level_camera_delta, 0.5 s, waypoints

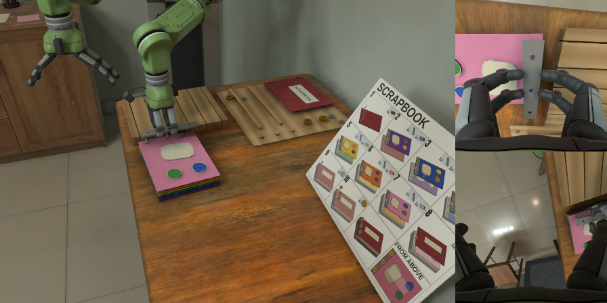R -394 453 913, 0 100 0, 100 0 4, 126, tips 18 -100 127, 18 103 129, -18 101 129, -18 -103 128. L -176 587 895, 0 100 0, -35 0 94, 22, tips 18 20 130, 18 -18 130, -18 -18 131, -18 19 131. Base. Camera 654, 0 59 81, 100 0 0

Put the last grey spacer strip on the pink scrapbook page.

R500500500501500500500t500499499i500500500m500501500r500500500 L491509501500496501485t500497499i500508496m500508496r500491496 B500500500
